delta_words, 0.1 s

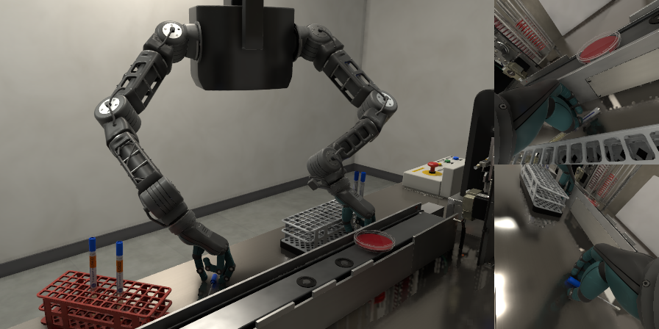R -76 533 904, 2 100 0, 99 -2 -16, 27, tips 15 26 125, 24 68 125, 6 68 126, -10 40 66. L 297 516 1063, 2 100 -2, -86 3 51, 3, tips 15 -41 123, 23 -60 125, 6 -57 124, -10 -42 58. Base. Camera 1398, 0 28 96, 100 -1 0

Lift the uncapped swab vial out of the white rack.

R down 1 tipaway 0 open 1t500499500i500500500m500500500r500500499 L up 7 away 1 tipaway 0 close 3t500500502i501502500m501502502r500502508 B500500500
